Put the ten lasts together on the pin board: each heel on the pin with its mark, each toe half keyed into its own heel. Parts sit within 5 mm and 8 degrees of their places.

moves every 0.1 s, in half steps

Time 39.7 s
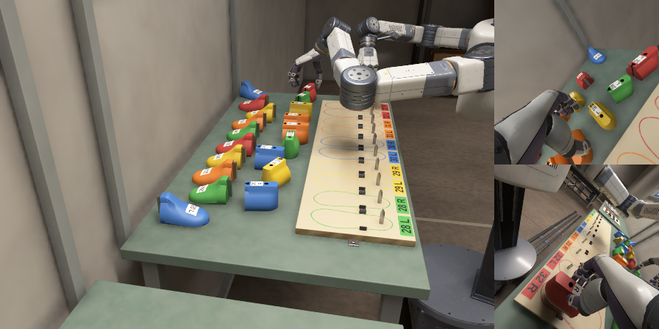C527 R620625663502600499486499401021t515527624i522563626m504562625r487561622l473560609e693590718 L555614632500600500585500447063t515492624i521414626m504414625r488413622l472411609e578590538

R500534500e506512501
R502526500
R500516500
hold
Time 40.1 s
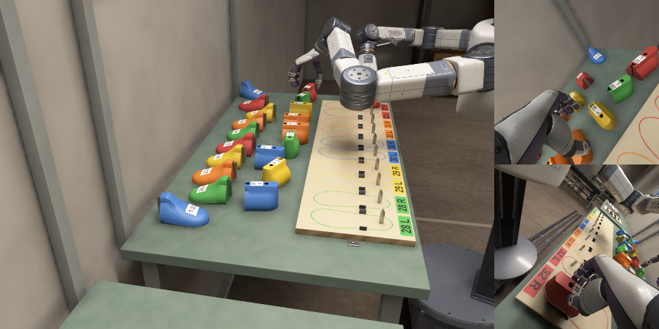C527 R620631663502600499486499401021t515527624i522563626m504562625r487561622l473560609e694592718 L555614632500600500585500447063t515492624i521414626m504414625r488413622l472411609e578590538

hold
hold
R500500500t501521494i499488496m501494498r501496499 L500498500
R500496500t500507498i500496499m500498499r500499500 L500498502
R500480500t500499500i500501500m500501500r500501500l500501500 L502500514
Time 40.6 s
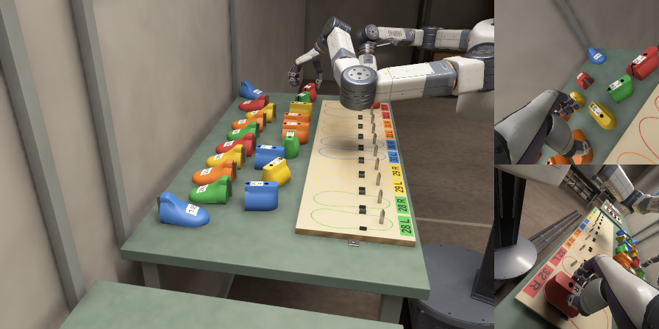C527 R620631663502600499486499401022t515526624i522563626m504563625r487562622l473560609e694592718 L555613632500600500585500447063t515492624i521414626m504414625r488413622l472411609e578590539

R504460504t500497500i500503500m500503500r500503500l500504500 L507502531
R516446524t500496500i500505500m500505500r500505500l500506500 L512506558
R531450548t500486499i500517499m500516500r500517500l498520500 L515508582500498500500
R545464569t500477500i500526500m500524501r500525500l499526500e558478518 L519512601
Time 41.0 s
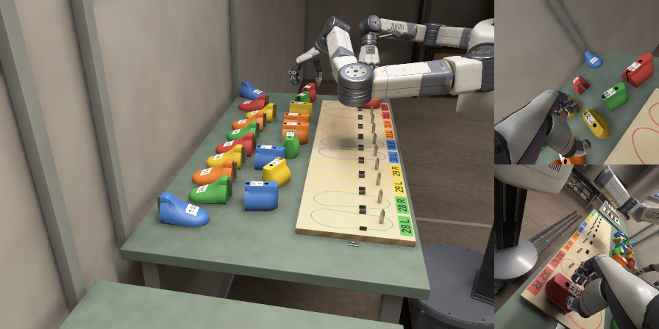C527 R623622667501600499486499401036t515520624i522571626m504570625r487569622l472569610e697589720 L556614642500600500585500447063t515492624i521414626m504414625r488413622l472411609e578590549

R555480584t500477500i499526499m500527500r501523501l499525498 L519512609500498500500
R559490589r500518500l501517496 L519512609500498502500e523492605
R557496587r500510499l501509496 L519512609e529484604
R557500587 L521514609502496500500
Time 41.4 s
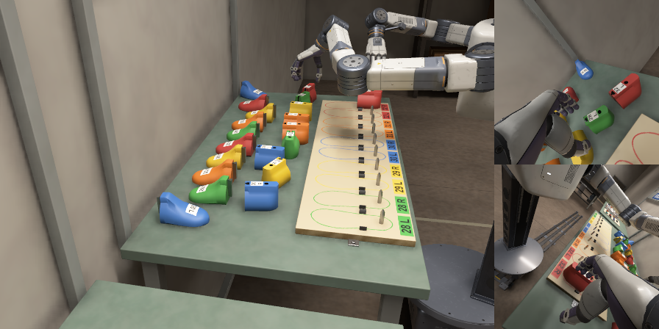C527 R634619685501600499486499401085t515497624i521597625m504596625r487596622l472595607e711586723 L560617665500600499585500448063t515492624i521414626m504414625r488413622l472411609e582588571

R559500587 L521516609
R557500587 L519516609
R557500589 L519522607500498502500
R554500582 L518532596e567476592
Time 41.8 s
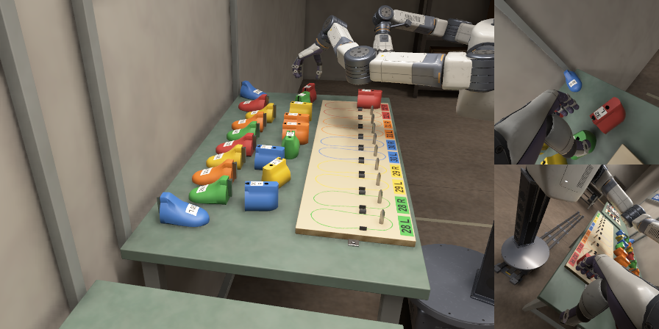C527 R646619704501600498486499401086t515496624i521597625m504597625r487597622l473595607e724587724 L563621687501600500586499450063t515492624i521414626m504414625r488413622l472411609e593587593

R547500571 L516540580e563472573
R535498552 L505538549e543486549
R522498535 L502536522
R510500515 L498524502
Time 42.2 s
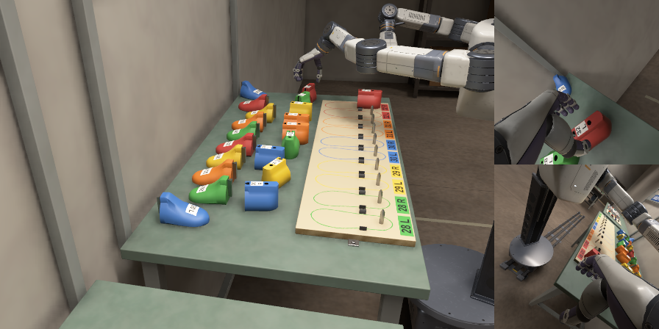C527 R653619715501600498486498401086t515496624i521597625m504597625r487597622l473595607e729586724 L565628699500600499587500450063t515492624i521414626m504414625r488413622l472411609e602584604

hold
hold
hold
L500518500t500493501i500505500m500506500r500506500l500504500
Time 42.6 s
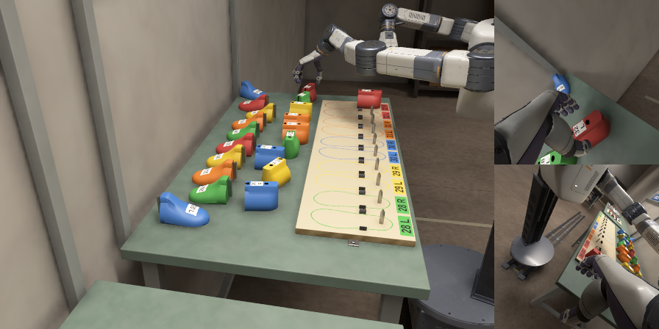C527 R654619716501600499486499401086t515496624i521597625m504597625r487597622l473595607e729586724 L565629698500600500587500450063t515492624i521414626m504414625r488413622l472411609e602585604

L498536498t500487501i500511500m500512500r500512500l500510500
L498536498t500488500i500511500m500512500r500512500l500510500
L498520500502500500500t500490500i500512500m500512500r500512500l500510499
Lt500490500i500513500m500512500r500512500l500510500
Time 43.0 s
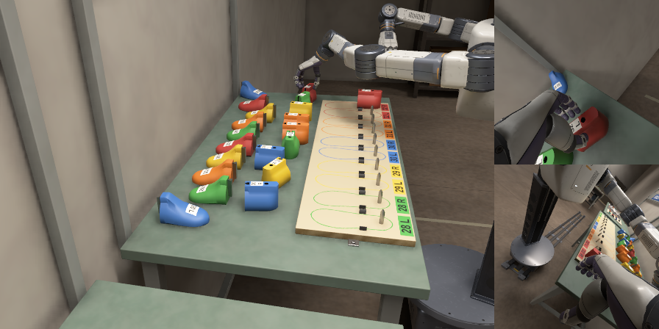C527 R654619716501600499486499401086t515496624i521597625m504597625r487597622l473595607e729586724 L565635698500600500587500450037t515479625i521426626m504427625r488427622l473423609e602588603

Lt500490500i500513500m500512500r500512500l500511500
Lt500491500i500507500m500506500r500505500l500510500
Lt500493498i500505498m500502499r500506500l500508500
Lt502477492i499512495m500504497l500505500
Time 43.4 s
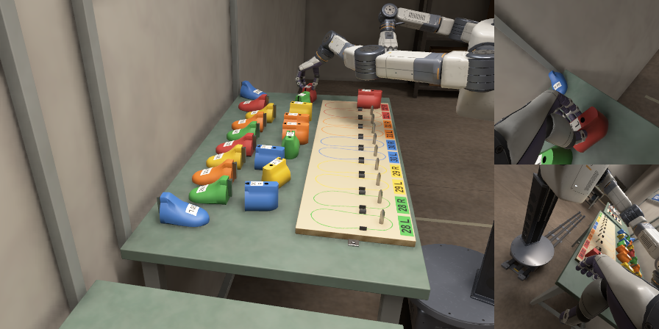C527 R654619716501600499486499401086t515496624i521597625m504597625r487597622l473595607e729586724 L565636698500600501587500450023t515474625i521435626m504436626r487437622l472436609e602588603

L502498500t504465484i499520492m500509495r500505498
L502484500t504462483i499521492m500510496r501507498
L500464500t503462482i499523491r501507498
L500432498i500524491m501510496r501506498
